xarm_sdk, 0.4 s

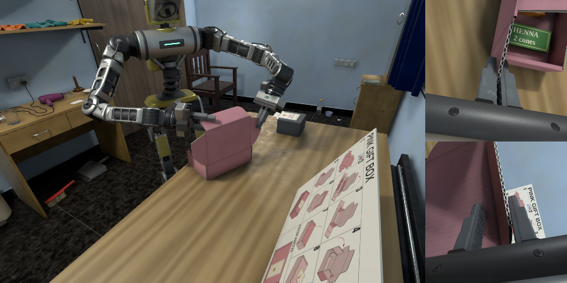R 557 -42 208, 55 83 -12, 18 2 98, 30. L 565 149 151, 6 -55 -83, -99 -10 -1, 2. Base. Camera 1178 -344 528, -78 38 -49, 46 88 -6
right.set_servo_cartesian([557.0, -42.0, 207.9, 96.8, -7.8, 145.3])
right.set_gripper_position(235)
left.set_servo_cartesian([565.1, 149.1, 150.5, -179.6, -33.7, -84.5])
left.set_gripper_position(16)
base.move(0.0, 0.0, 0.0)

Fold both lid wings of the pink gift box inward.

right.set_servo_cartesian([543.3, -98.7, 225.0, 116.6, -24.6, 138.0])
right.set_gripper_position(233)
left.set_servo_cartesian([565.1, 149.1, 149.8, -180.1, -33.8, -84.1])
left.set_gripper_position(4)
base.move(0.1, 0.0, 0.0)
